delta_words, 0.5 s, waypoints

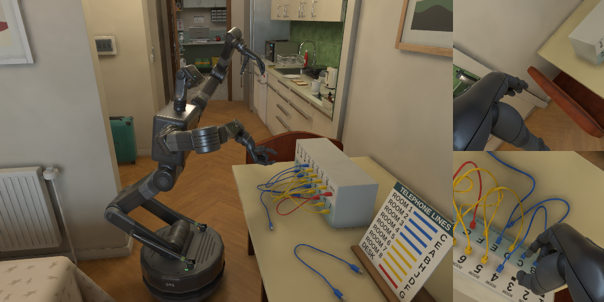R 205 595 1270, 99 13 -9, -14 99 -8, 14, tips 15 27 124, 15 67 125, 6 43 74, -10 40 66, -21 39 60. L 138 291 1748, 0 100 0, -99 0 15, 96, tips 15 12 123, 21 -106 124, 4 -106 125, -13 -107 122, -28 -104 102. Base. Camera 1557, -1 40 92, 100 2 0

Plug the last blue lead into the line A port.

R left 15 up 4 near 1 ccw 5 open 1t500500500i500500500m500500500r500500500l500500500 L right 1 down 1 away 1 B500500500
